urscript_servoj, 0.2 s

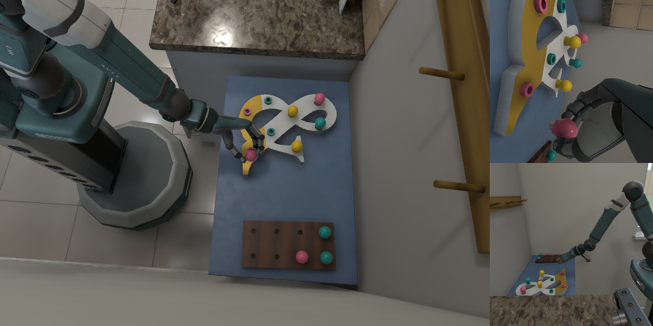R joints 6 20 131 -33 -65, 600 -80 106, 52 -60 -61, 76 65 0, 25, tips 15 27 124, 24 67 125, 6 67 125. Torso joints 550. Base. Camera 633 -366 895, -5 31 -95, 99 16 0
servoj([0.1024, 0.3551, 2.2912, -0.5684, -1.1405])
rq_move(188)
set_thumb([0.015, 0.027, 0.124])
set_index([0.024, 0.067, 0.125])
set_middle([0.006, 0.067, 0.125])
set_torso([0.550])
set_base([0.000, 0.000, 0.0000])

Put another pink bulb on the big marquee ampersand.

servoj([0.0380, 0.3787, 2.3180, -0.6100, -1.1369])
rq_move(228)
set_thumb([0.015, 0.032, 0.123])
set_index([0.023, 0.065, 0.125])
set_middle([0.006, 0.064, 0.124])
set_base([0.000, 0.000, -0.0002])
